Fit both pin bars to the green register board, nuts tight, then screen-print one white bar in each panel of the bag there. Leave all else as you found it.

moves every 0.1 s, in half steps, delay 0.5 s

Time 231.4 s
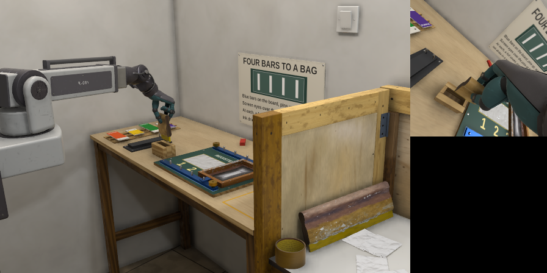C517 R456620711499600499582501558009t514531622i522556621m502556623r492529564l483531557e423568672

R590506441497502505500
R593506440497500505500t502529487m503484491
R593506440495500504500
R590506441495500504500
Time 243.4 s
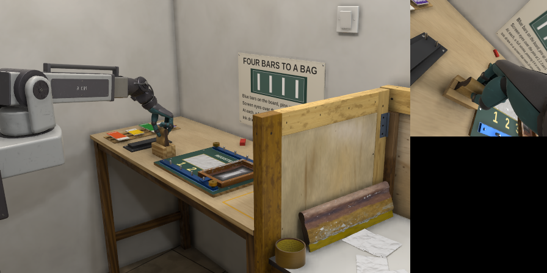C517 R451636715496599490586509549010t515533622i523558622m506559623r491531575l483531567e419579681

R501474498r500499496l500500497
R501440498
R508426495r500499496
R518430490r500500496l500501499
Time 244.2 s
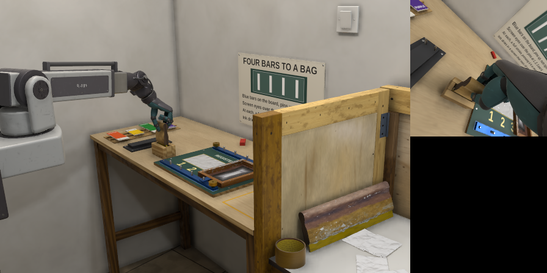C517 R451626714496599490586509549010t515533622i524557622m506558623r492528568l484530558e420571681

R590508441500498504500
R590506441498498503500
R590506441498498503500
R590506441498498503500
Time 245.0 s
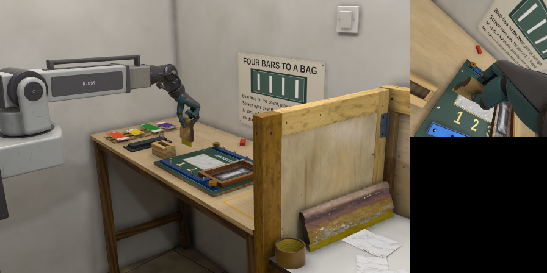C517 R481622695490599489584514552010t515533622i524557622m506558623r492528565l483531557e445567667

R590506441500496504500
R590506441
R590506441498498503500
R590506441498498503500
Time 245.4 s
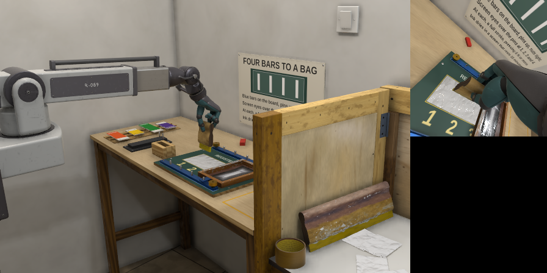C517 R502624681487598489583517553010t515533622i524557622m506558623r492528565l483531557e468568655

R589508443500498504500
R585510445
R562524459499498502500
R530544479
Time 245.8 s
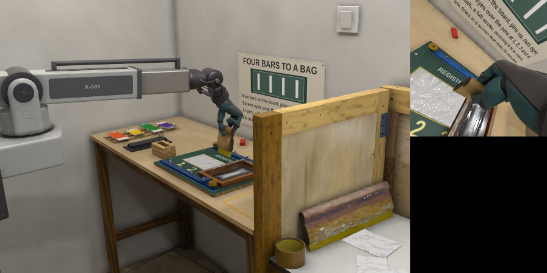C517 R521625669484598488581520555010t515533622i524557622m506558623r492528565l483531557e487569645

R506544494
R498532496
R487516491
R476512482
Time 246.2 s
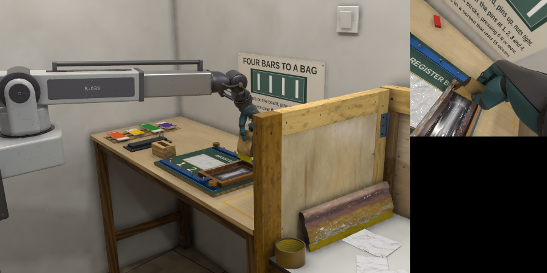C517 R537627658482598488580522556010t515533622i524557622m506558623r492528565l483531557e501570638

R468512475
R468510472
R476508482
R488508492
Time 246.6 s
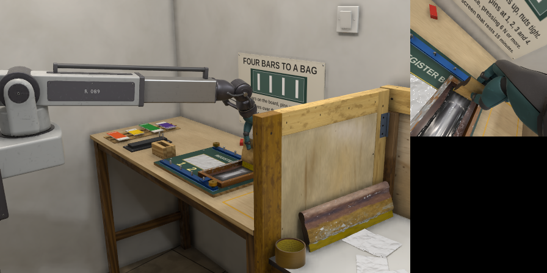C517 R538634657482598487580522556009t516533622i524557622m506558623r492528565l483531557e505577636

hold
hold
R490508494
R481508488
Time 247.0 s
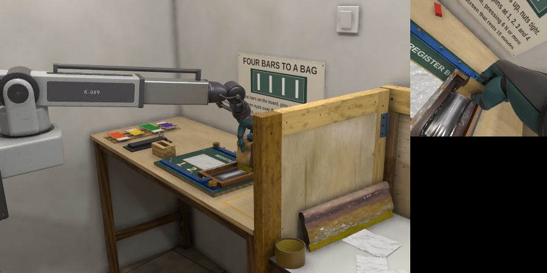C517 R533635652483598488580521556010t515532622i524556622m506558622r492528565l483531557e499577632

R470508481
R461508475i496486495m499486494
R459508471
R459510471
R457510470
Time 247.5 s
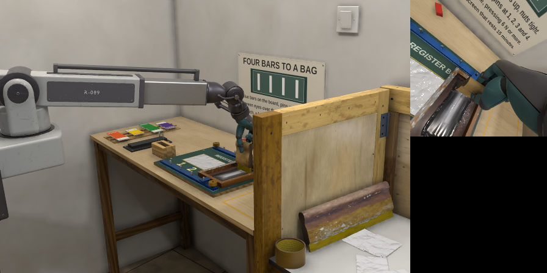C517 R532635652483598488580521556010t515532622i524557622m506558622r492528565l483531557e497577630

R457508470
R457508470
R459510471
R459510471
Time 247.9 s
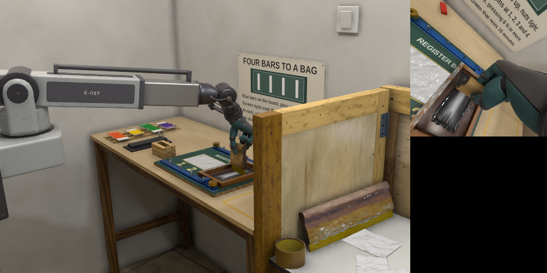C517 R524635646484598488580520556010t516533622i523558622m506558622r492528565l483531557e488577625

R457510470
R457510470
R461510472t501528487m500486494
R473510483
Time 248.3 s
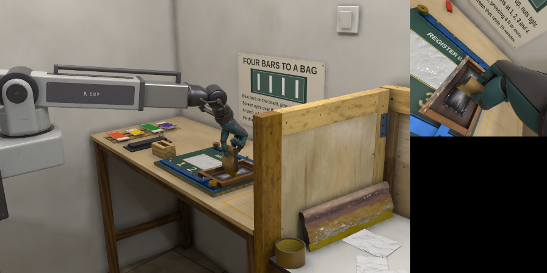C517 R517635641484598488580520556010t516533622i523558622m506558622r492528565l483531557e482577621

R488510492
hold
hold
R501476503t500524490i499487496m497488495
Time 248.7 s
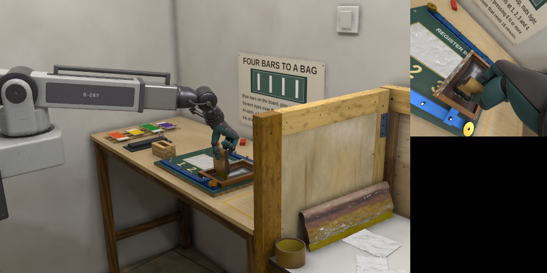C517 R508635635484598488580520556010t516533622i523558622m506558622r492528565l483531557e472577615

R501448513t500522491i499488496m497489495
R487450539499500502500t501519493i499490497
R466470564500500500500t502518493i498491497m499489495
R449484579501500498500t503518494i498492498
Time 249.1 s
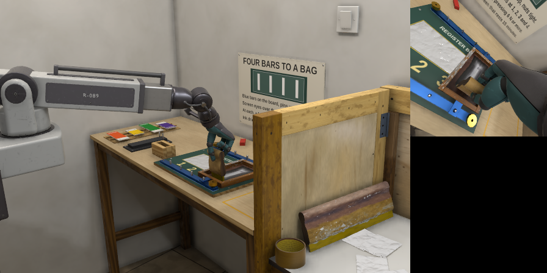C517 R506635634484598488580520556011t516533622i523558622m508558623r492528565l483531557e471577614

R443492585504500498500t503517494m500490496
R442496587504500498500i499493498m499491496
R442496587502500497500
R442494587502500497500t503517494
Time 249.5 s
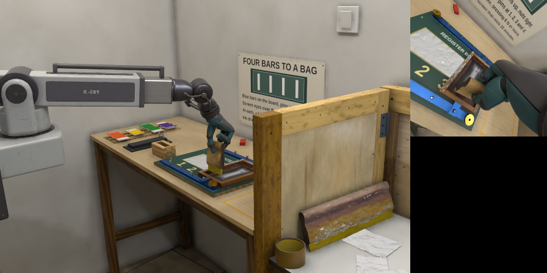C517 R505628637483598487580522556010t513533622i524557622m506559623r492528565l483531557e470570617

R441494586504500498500t503516494
R441496586504500498500
R442496587504500498500
R442494587504500498500
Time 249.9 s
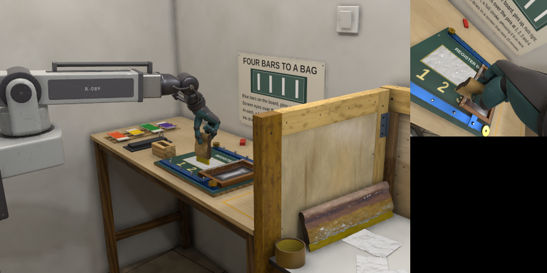C517 R493625655484598488580519557010t514532622i523557622m507559623r492528565l483531557e459569631

R442494587504500498500
R442494587504500498500
R442496587504500498500
R443496585504500498500
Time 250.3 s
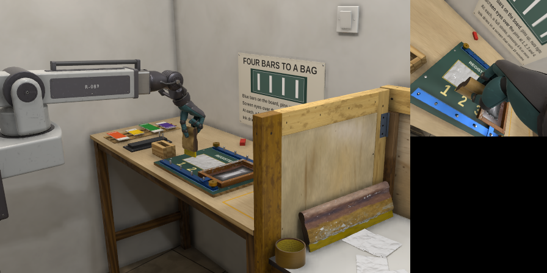C517 R480624673487599490581516557010t514532622i524557622m506558623r492528565l483531557e447568645

R442496584504500498500
R447498580504500498500
R453502570
R473502542
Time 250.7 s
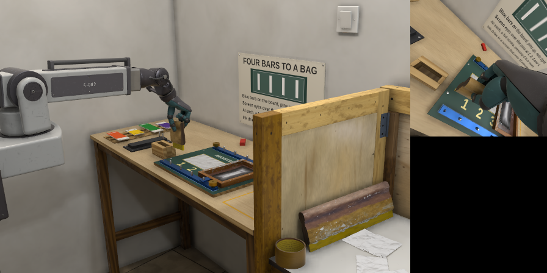C517 R468623692490599492581513557010t514532622i524557622m506558623r492528565l483531557e436568659

hold
hold
R502500497
hold
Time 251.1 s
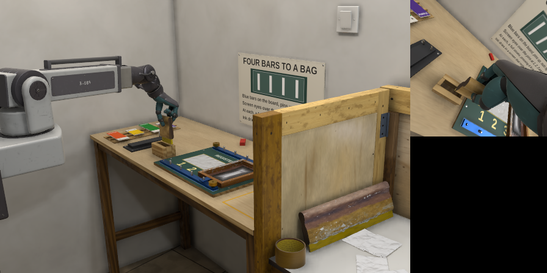C517 R454623712492599494582510557010t514532622i524557622m506558623r492528565l483531557e423568676

R501502498500506500500
R503504499500512500500
R502508501501512503500
R500512500501510503500
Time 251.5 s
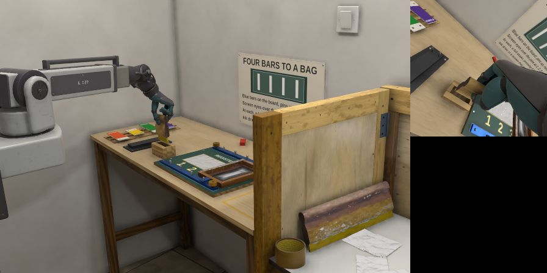C517 R451623715492599494582510557010t514532622i524557622m506558623r492528565l483531557e422568678

R501518498
R501520498
R503512499t504516495
hold
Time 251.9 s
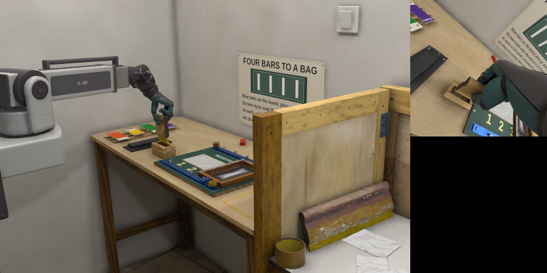C517 R451623715492600495584510553010t514532622i524557622m506558623r492528565l483531557e422569678

hold
hold
R503516499
R503532499
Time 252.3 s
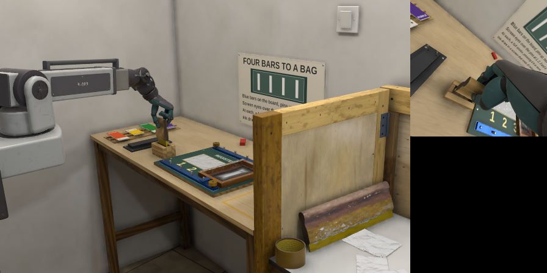C517 R451627715490599495586511550010t514532622i524557622m506558623r492528565l483531557e422572679

R503538499
R501532498
R501522498
hold
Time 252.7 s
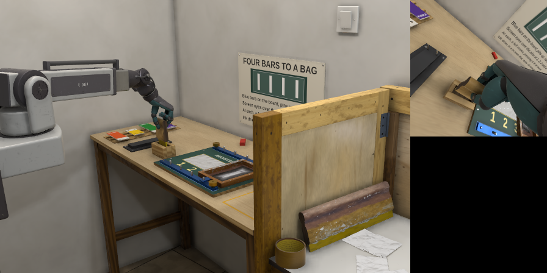C517 R451628715490599495586511550011t515532622i524557622m506558623r492528565l483531557e422573679

hold
hold
R503500499t501509497i499497499m500496498r500500499l501500500
R503502499t501500500i500501500m500499500r500500501l501500500
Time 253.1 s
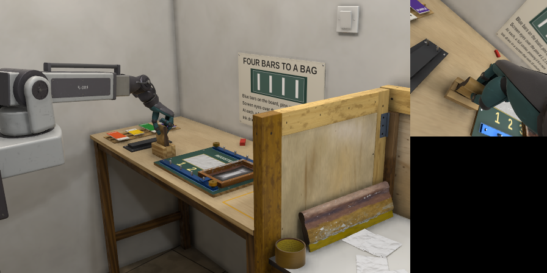C517 R451635715490599495586511550011t515532622i524557622m506558623r492528565l483531557e422578679

Rt500499500m500501500r499500500l500500501
Rr500500499l499500500
Rt500500499i500501500m500501499r500500499
Rt500499499
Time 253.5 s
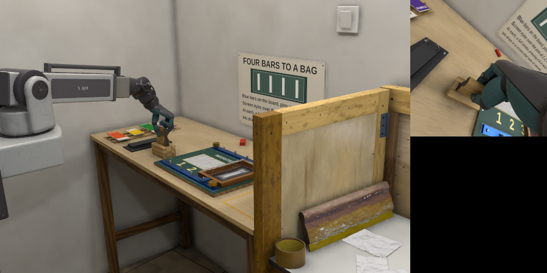C517 R451636715490599495586511550011t515532622i524557622m506558623r492528565l483531557e422579679

Rt500495500i500505501m500505500r500500501l501500501
Rt500493500i500510501m500509500r500501505l501500505
Rt500491500i500514501m500511500r500501506l500500509
Rt500491500i500513500m500512500l500500506
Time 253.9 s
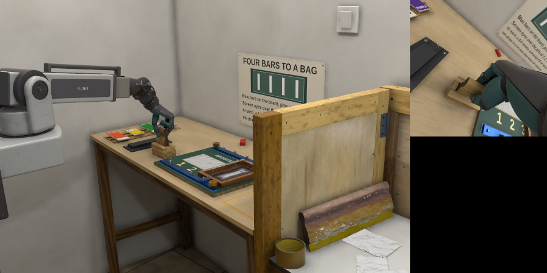C517 R451636715490599495586511550014t515530622i524558622m506560623r492528565l483531557e422579679

Rt500494500i500508499r499501503l500500506
R502484497t500505500i500497499m500497500r499501503l500501507
R502454497m500494500r499501503
R510436492500504500500r500501503l500502505
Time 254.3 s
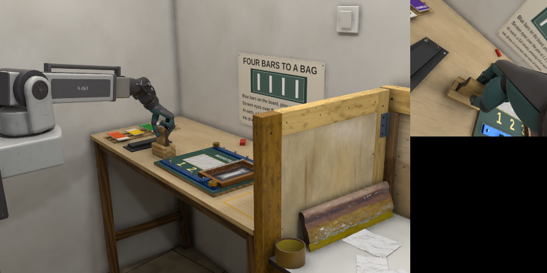C517 R451636715490599495586511550026t515525622i524565623m506566623r492529568l483531559e422579679

R524444477499512502500r500501503l500501502
R542468456499522502500l500501502
R563496431501532503500
R577516416501540503500
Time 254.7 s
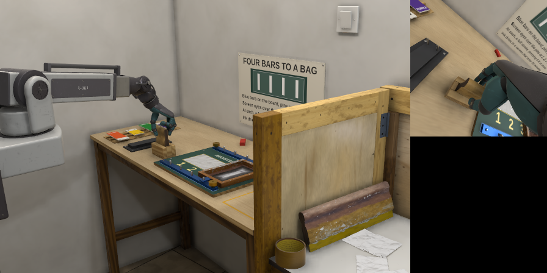C517 R451633715490599495586511550036t515521622i524572623m506573623r491530574l482531567e422578679

R583520411499544502500
R584522409499544502500
R584522409499544502500
R584522409499546502500
